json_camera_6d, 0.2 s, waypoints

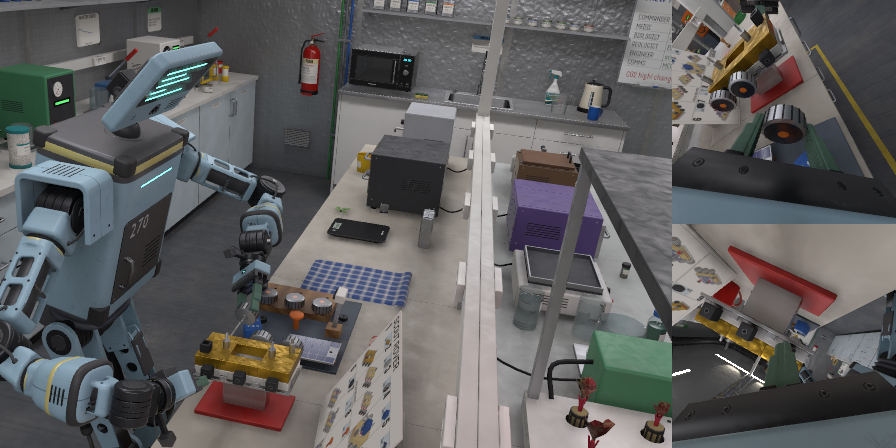R -281 330 1381, 42 3 90, -80 47 36, 0. L -223 221 1672, -1 81 -58, -64 44 63, 54. Base. Camera 953, 9 -93 -37
{"right": {"position": [-0.281, 0.330, 1.381], "rotation": [0.416, 0.881, -0.225, -0.804, 0.472, 0.361], "gripper": 0.000}, "left": {"position": [-0.223, 0.221, 1.672], "rotation": [-0.769, -0.380, -0.514, -0.639, 0.441, 0.630], "gripper": 0.054}, "base": [0.000, 0.000, 0.000]}

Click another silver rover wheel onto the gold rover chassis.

{"right": {"position": [-0.281, 0.330, 1.381], "rotation": [0.416, 0.881, -0.224, -0.804, 0.472, 0.362], "gripper": 0.000}, "left": {"position": [-0.228, 0.231, 1.639], "rotation": [-0.689, -0.482, -0.542, -0.725, 0.472, 0.502], "gripper": 0.044}, "base": [0.000, 0.000, 0.001]}
